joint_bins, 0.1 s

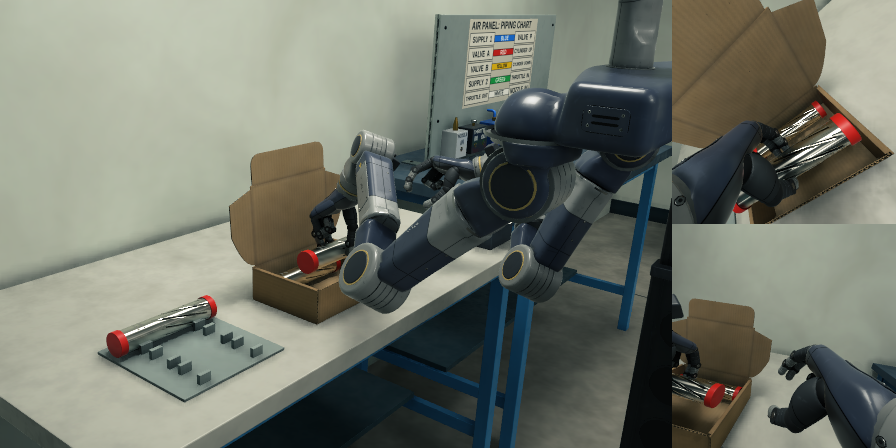R joints -29 28 71 114 38 -89 -25, 514 -233 187, 44 53 -73, 88 -11 45, 46, tips 15 16 124, 23 77 125, 6 77 125, -10 40 66, -22 39 59. L joints 2 51 -44 81 16 -96 42, 551 10 111, -14 0 -99, -99 1 14, 34, tips 15 -22 124, 24 -70 125, 6 -70 125, -10 -43 56, -22 -42 51. Torso joints 543. Base. Camera -277 1097 610, 58 -75 -31, -78 -62 4

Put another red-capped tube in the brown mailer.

128 128 128 128 128 128 128 123 128 128 128 128 128 128 128 128 128 128 128 128 128 128 128 129 123 126 126 125 134 128 50 128 128 128 128 128 128 128 128 128 128 128 128 128 128 128 128 128 128 128
